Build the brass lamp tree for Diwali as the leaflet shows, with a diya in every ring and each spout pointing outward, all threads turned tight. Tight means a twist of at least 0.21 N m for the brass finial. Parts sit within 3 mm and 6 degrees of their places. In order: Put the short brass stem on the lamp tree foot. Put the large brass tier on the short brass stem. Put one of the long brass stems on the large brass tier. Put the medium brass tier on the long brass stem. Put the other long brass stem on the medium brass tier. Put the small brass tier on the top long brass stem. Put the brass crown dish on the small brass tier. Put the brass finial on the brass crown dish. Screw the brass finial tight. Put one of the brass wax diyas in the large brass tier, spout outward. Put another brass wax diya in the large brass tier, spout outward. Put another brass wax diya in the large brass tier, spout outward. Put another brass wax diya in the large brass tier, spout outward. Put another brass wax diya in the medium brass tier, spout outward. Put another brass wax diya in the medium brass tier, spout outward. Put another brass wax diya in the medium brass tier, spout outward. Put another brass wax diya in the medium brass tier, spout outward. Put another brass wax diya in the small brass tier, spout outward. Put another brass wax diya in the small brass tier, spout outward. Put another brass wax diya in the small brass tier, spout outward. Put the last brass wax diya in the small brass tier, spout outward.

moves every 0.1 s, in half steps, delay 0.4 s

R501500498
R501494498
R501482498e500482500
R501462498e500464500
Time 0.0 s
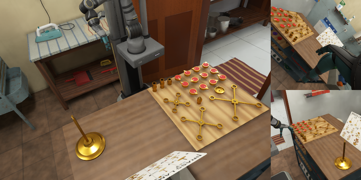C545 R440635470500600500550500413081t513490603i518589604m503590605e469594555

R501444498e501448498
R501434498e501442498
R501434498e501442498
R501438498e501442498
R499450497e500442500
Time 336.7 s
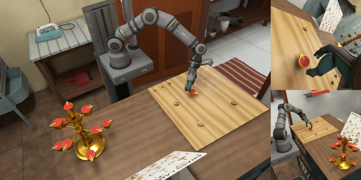C545 R556694429500600500443500418049t512508605i518570605m504570605e508606481

Rt500504500i500495500m500496500
Rt500504500i500498500m500496500
Rt500502500m500500501
Rt501507499i499495499m500499500
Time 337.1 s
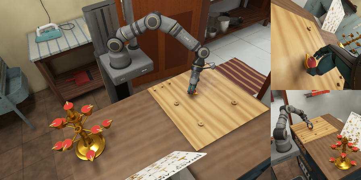C545 R560700426500600500443500418041t512512605i518565605m504566605e511612479

Rt501513498i499492498m500497499
Rt501514497i500491498m500495498
Rt501514497i500490498m500494498
hold
Rm500495499
Rt501514498
R498496499
R498492499
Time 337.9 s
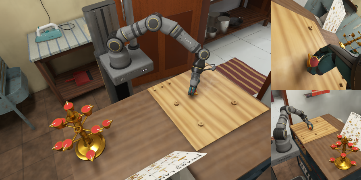C545 R561701426500600500443500418036t513515604i518562605m503563605e512614478

R498484499
R496476495
R479466484
R459458467
R431454447500502500500
R408452431
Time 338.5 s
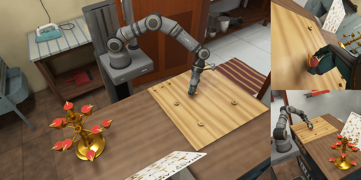C545 R561701426500600500443500418036t513515604i518562605m503563605e512614478

R394452423502504501500
R385450418
R383448419
R382446421500504500500
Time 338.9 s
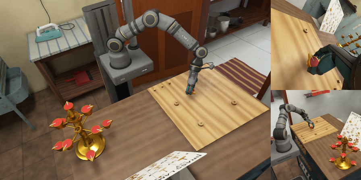C545 R555694421500600500443500418036t513515604i518562605m503563605e509608478

R381444423
R381444423499504502500
R381444423499504502500
R381444425
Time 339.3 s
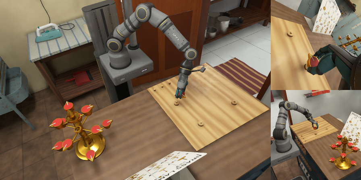C545 R537687409500600500442500419036t513515604i518562605m503563605e501598475

R381444425500504500500
R381444425
R381444425500504500500
R382444424500504500500
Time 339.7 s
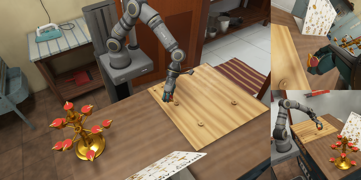C545 R522679399500600500440500420036t513515604i518562605m503563605e492591472

R382444424
R382444424499504502500
R382444424499504502500t500514498
R381444425
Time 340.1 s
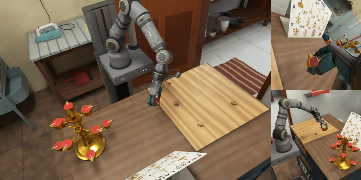C545 R501670386500600500439500421036t513515604i518562605m503563605e483586469

R380444424500504500500
R379444426500504500500
R379446426500504500500
R379446429500504500500
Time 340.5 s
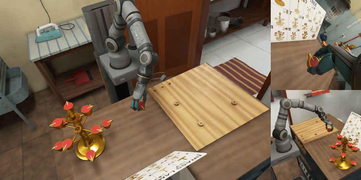C545 R486662376500600500437500422036t513515605i518562605m503563605e476584466

R379448429500504500500
R377448430500504500500
R376450431497506501500
R374452435497506501500
